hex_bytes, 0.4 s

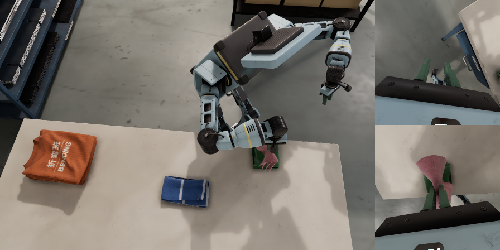R 375 1374 573, 6 100 -7, -100 6 -1, 9. L 743 1441 881, 15 97 -20, -76 -2 -64, 35. Base. Camera 2418, -2 89 46, 100 3 0

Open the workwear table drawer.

800800800800800800F22800800800800800800AF248C580A48
